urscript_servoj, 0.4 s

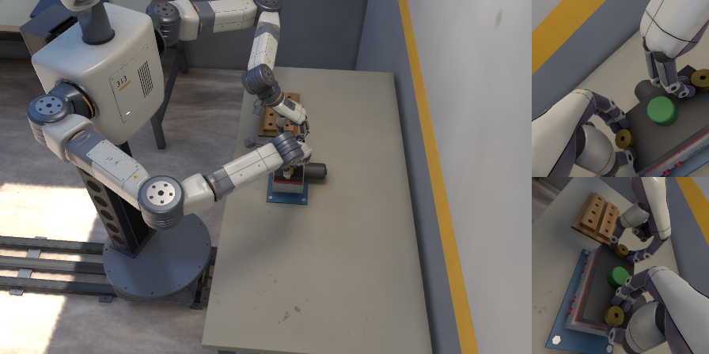R joints 79 12 -85 74 103 -60 -43, 545 96 108, 0 0 -100, -13 99 0, 26, tips 13 25 124, 23 67 125, 6 66 124, -10 42 57, -21 41 52. L joints 74 57 -86 128 40 -86 90, 495 218 106, 1 -1 -100, -96 -29 0, 27, tips 15 -26 124, 24 -68 125, 7 -68 125, -10 -41 64, -21 -39 59. Torso joints 721. Base. Camera 876 -721 1144, -28 57 -77, 89 45 0
servoj([1.3812, 0.2102, -1.4856, 1.2829, 1.7999, -1.0523, -0.7474]) # right
rq_move(185) # right
set_thumb([0.013, 0.025, 0.124]) # right
set_index([0.023, 0.067, 0.125]) # right
set_middle([0.006, 0.066, 0.124]) # right
set_ring([-0.010, 0.042, 0.057]) # right
set_little([-0.021, 0.041, 0.052]) # right
servoj([1.2976, 0.9934, -1.5070, 2.2266, 0.7033, -1.5022, 1.5686]) # left
rq_move(183) # left
set_thumb([0.015, -0.026, 0.124]) # left
set_index([0.024, -0.068, 0.125]) # left
set_middle([0.007, -0.068, 0.125]) # left
set_ring([-0.010, -0.041, 0.064]) # left
set_little([-0.021, -0.039, 0.059]) # left
set_torso([0.721])
set_base([0.000, 0.000, 0.0000])

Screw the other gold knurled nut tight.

servoj([1.3681, 0.0377, -1.4083, 0.9591, 1.9392, -1.4168, -1.3457]) # right
set_thumb([0.014, 0.025, 0.124]) # right
set_middle([0.006, 0.067, 0.124]) # right
set_ring([-0.010, 0.041, 0.063]) # right
set_little([-0.021, 0.039, 0.057]) # right
servoj([1.2618, 0.8059, -1.4480, 2.1292, 0.7556, -1.9058, 1.9942]) # left
set_ring([-0.010, -0.040, 0.066]) # left
set_base([0.000, 0.000, 0.0002])
